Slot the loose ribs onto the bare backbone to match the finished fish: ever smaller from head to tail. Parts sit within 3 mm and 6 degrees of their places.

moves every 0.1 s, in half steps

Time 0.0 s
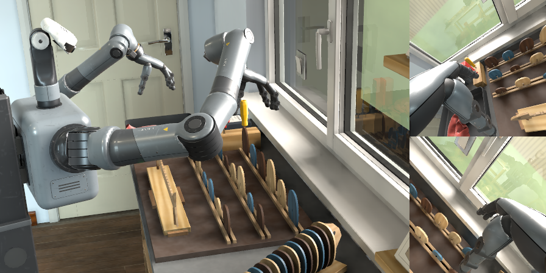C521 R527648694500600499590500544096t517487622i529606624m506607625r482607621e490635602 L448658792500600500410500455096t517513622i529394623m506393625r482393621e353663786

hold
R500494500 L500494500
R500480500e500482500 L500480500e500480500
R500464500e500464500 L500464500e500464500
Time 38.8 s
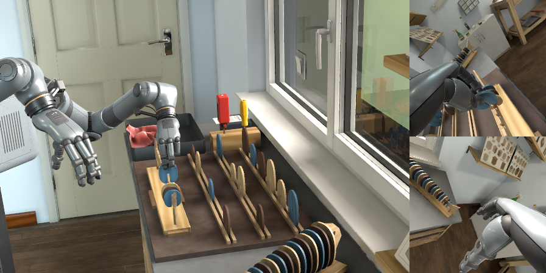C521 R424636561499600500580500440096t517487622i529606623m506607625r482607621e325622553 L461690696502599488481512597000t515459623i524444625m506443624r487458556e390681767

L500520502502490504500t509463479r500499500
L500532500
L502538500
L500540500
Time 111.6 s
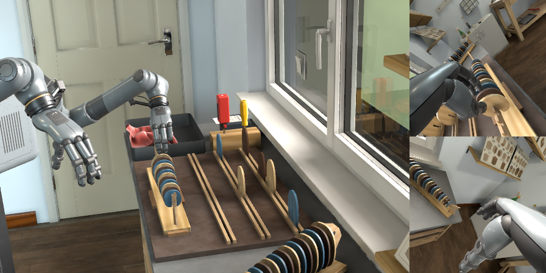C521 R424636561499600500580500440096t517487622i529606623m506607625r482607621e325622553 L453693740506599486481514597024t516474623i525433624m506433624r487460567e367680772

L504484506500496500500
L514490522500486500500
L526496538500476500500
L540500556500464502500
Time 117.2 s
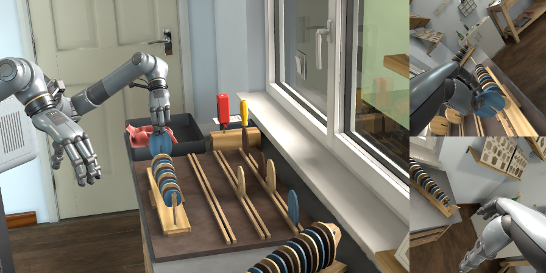C521 R424635561499600500580500440096t517487622i529606623m506607625r482607621e325622553 L451680745504599488484512598000t517463622i524446624m506448624r487458557e369670778

L498504496498502500500
L500500500
hold
L500500500498502502500
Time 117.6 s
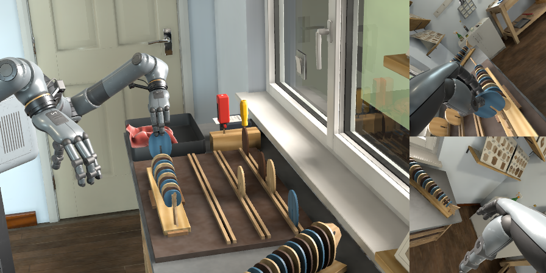C521 R424635561499600500580500440096t517487622i529606623m506607625r482607621e325622553 L451680745504599488485513598000t517463622i524446624m506448624r487458557e369671778

L502504500496508504500
L502508502494514504500
L502520500496510502500
L502532500
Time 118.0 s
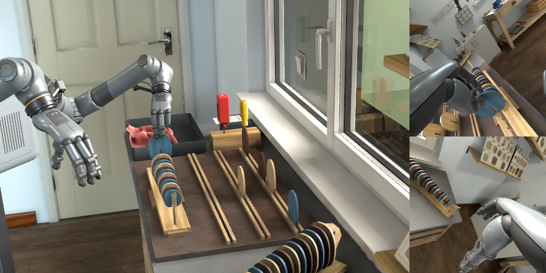C521 R424636561499600500580500440096t517487622i529606623m506607625r482607621e325622553 L452684745500599484491516598000t517463622i524446624m506448624r487458557e371671778

L500544500
L500550500
L500546500
L500534498
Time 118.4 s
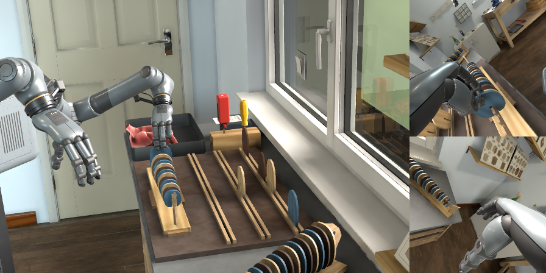C521 R424635561499600500580500440096t517487622i529606623m506607625r482607621e325622553 L452694745500599484491516598000t517463622i524446624m506448624r487458557e369674776

L500520500
L500510500
hold
hold
hold
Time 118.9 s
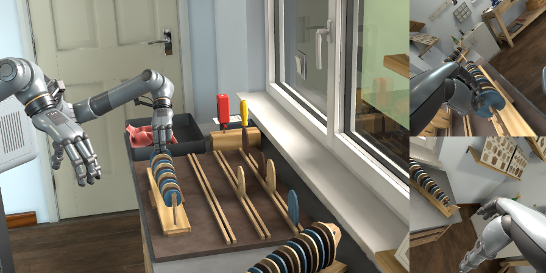C521 R424635561499600500580500440096t517487622i529606623m506607625r482607621e325622553 L452696745500599484491515598000t517463622i524446624m506448624r487458557e369675776

L500502500t501482493i499510496m500510495
Lt499500500i500501500m500501500
L500502500t500501500i500499500m500499500
Lt500501500i500498500m500498500
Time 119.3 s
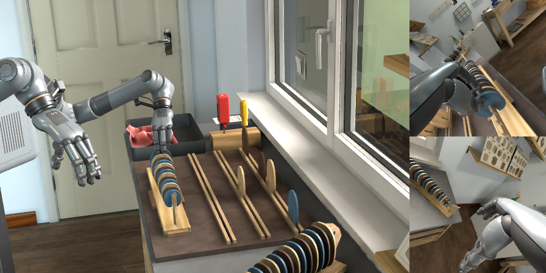C521 R424636561499600500580500440096t517487622i529606623m506607625r482607621e325622553 L452697745500599485491515598003t517466623i524445624m506447625r487458557e368675776

L500498500t500501499i500498499m500498499
L500496502t500502500i500497500m500498500
L498492504t500503500i500497500m500497500
L498490504m500497500r500500501
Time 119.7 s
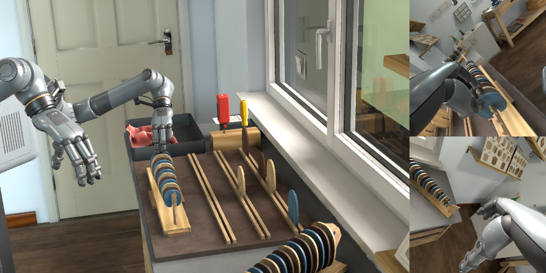C521 R424636561499600500580500440096t517487622i529606623m506607625r482607621e325622553 L452696745501599485491515598007t517467623i524442624m506444625r487458557e369675776

L500492502t500500501i500498500m500495499r500501505
Li500498500
L500500500m500497500r500501505
Lr500501505
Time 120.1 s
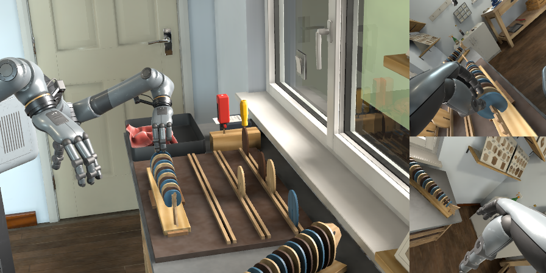C521 R424636561499600500580500440096t517487622i529606623m506607625r482607621e325622553 L452695746500599485491515598011t517467624i525439624m506439624r487459562e369675776

L498498500t500503500i500497501m500497501r500501505
L498490500t500507500i501493501m500493501
L500480500i501493500m500493500
L510476502500496500500
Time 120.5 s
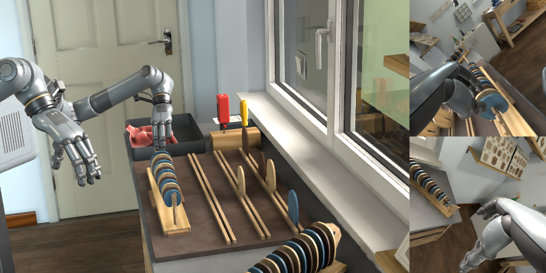C521 R424635561499600500580500440096t517487622i529606623m506607625r482607621e325622553 L452692746501599485491515598024t517473624i525433625m506433625r487460566e369674776

L524478504500488500500
L546488506500474502500
L566496508502462502500e522492504
L582500509502454500500e530492502
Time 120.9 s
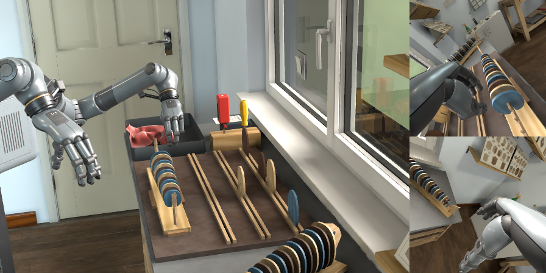C521 R424635561499600500580500440096t517487622i529606623m506607625r482607621e325622553 L463690747503599486469514594026t517474624i525432624m506432624r487460566e374673777

L594500511502448500500e532494500
L598500511502444500500
L598498511504444500500
L598498511504444500500
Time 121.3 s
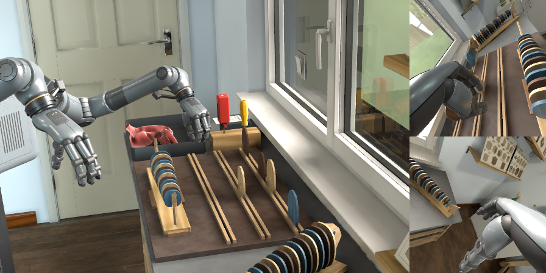C521 R424635561499600500580500440096t517487622i529606623m506607625r482607621e325622553 L485689750507599490434512574026t517474624i525432624m506432624r487460566e382671777

L598500511504444498500
L600500511504444498500
L600500511502444498500
L600500513504442498500
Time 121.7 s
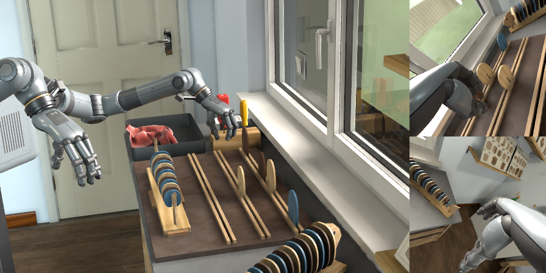C521 R424635561499600500580500440096t517487622i529606623m506607625r482607621e325622553 L507690753510599495410511541026t517474624i525432624m506432624r487460566e394668775

L600504511504442498500
L600516511504444498500
L596530511504446500500
L584546509504452498500
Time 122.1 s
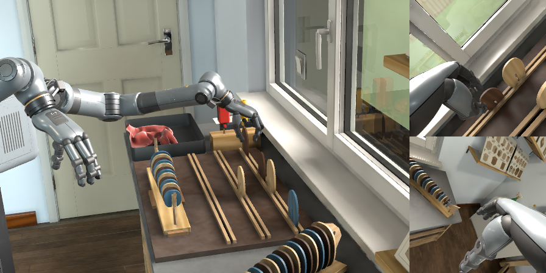C521 R424635561500600500580500440096t517487622i529606623m506607625r482607621e325622553 L528694756510599502401510502026t517474624i525432624m506432624r487460566e409664768

L568554506504462498500
L542548504502476498500
L522530502502488498500
L508514500502494498500
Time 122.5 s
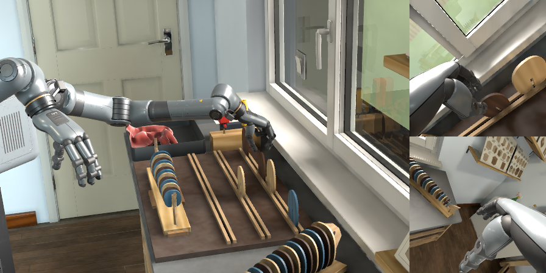C521 R424636561499600500580500440096t517487622i529606623m506607625r482607621e325622553 L536703757510599504401510487026t517474624i525432624m506432624r487460566e418666760

L502504500
hold
hold
hold
hold
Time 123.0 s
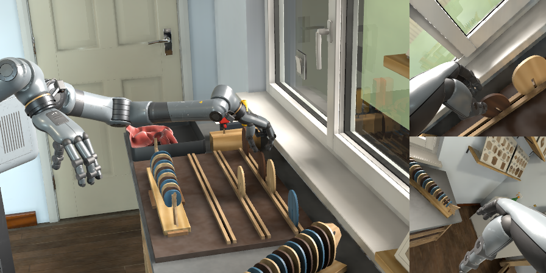C521 R424636561499600500580500440096t517487622i529606623m506607625r482607621e325622553 L536703757511599505402511486026t517474624i525432624m506432624r487460566e418667759

L500510498498500500500t500494500i500504500m500505500
L500520496
L502524496t500494500i500504500m500505500
L502520498t500495500i500504500m500505500
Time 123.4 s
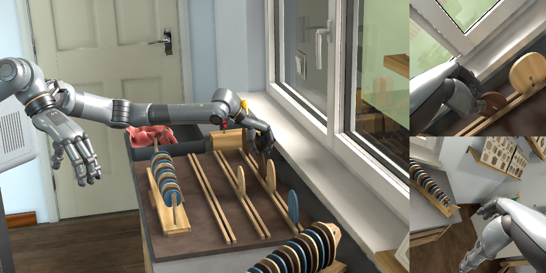C521 R424635561499600500580500440096t517487622i529606623m506607625r482607621e325622553 L536706756510599504402511486017t517469624i525435624m506436625r487460566e418668758

L500512500t500495500i500504500m500505500
Lt500495500i500504500m500505500
Lt500495500i500504500m500505500
Lt500495500i500504500m500505500
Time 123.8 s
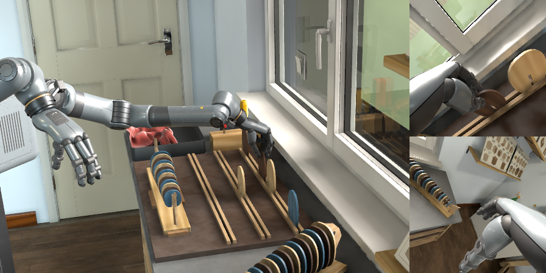C521 R424635561499600500580500440096t517487622i529606623m506607625r482607621e325622553 L536708756511599504402511486006t517463624i525440624m506442625r487460566e418669758

Lt500495500i500504500m500505500
L500498500t500500499i500505500m500500499
L500486500t501491497i500503499m500504498
L498468500500502500500t503476490i499509496m500511494r500500498
